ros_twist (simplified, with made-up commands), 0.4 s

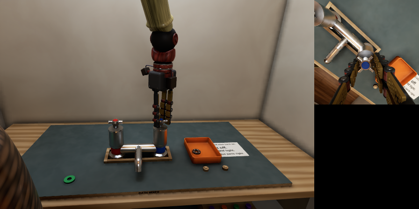R 625 -220 159, 1 0 -100, 85 -52 1, 35. Base. Camera -3 -287 448, 93 12 -34, 14 -99 3

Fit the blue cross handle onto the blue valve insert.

twist: {linear: {x: 0.002, y: 0.001, z: -0.020}, angular: {x: 0.00, y: 0.00, z: 0.00}}
gripper: {position: 0.000}
cmd_vel: {linear: {x: -0.001, y: 0.000}, angular: {z: -0.001}}
